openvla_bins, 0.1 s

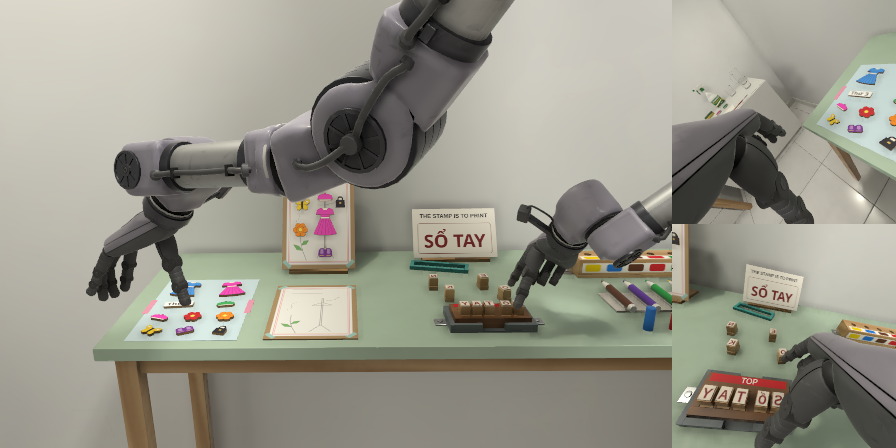R 331 123 984, -36 88 30, 29 -20 94, 68, tips 15 -10 124, 26 102 126, 5 44 74, -11 40 66, -27 37 59. L -271 100 794, 2 95 30, 93 9 -36, 96, tips 15 12 123, 26 -105 124, 5 -106 125, -16 -106 122, -40 -102 103. Base. Camera 477, -2 -95 -30

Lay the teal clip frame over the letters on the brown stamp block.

124 120 144 127 133 123 163 128 124 127 128 132 127 128 128 128 128 127 129 128 128 128 128 128 128 128 128 128 255 128 128 128 128 128 128 128 128 128 128 128 128 128 128 128 128 128 128
